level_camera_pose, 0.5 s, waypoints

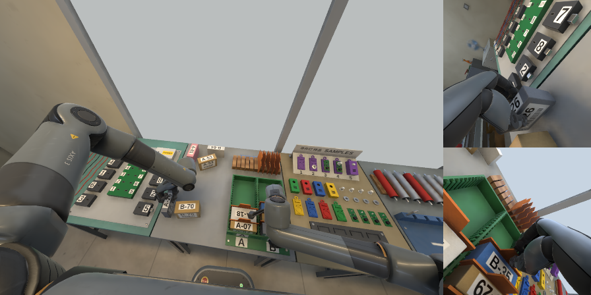R 232 635 276, 38 92 3, 7 -6 100, 0, tips 16 37 124, 24 54 125, 6 54 125, -14 43 56. L -251 680 300, -4 92 -40, 100 0 -10, 25, tips 17 -26 124, 25 -67 125, 6 -67 124, -13 -40 58. Base. Camera 744, 0 73 69, 100 0 0
R558659319538592503507494600000t500500500i500500500m500500500r500500500 L437670325496592460600500490025t500500500i500500500m500500500r500500500 B500500500

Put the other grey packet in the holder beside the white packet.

R560651322537593505500494600014t501494500i501508499m500508500r500497507 L444648328493592460597497476010t501487497i500507498m500505498r500499499
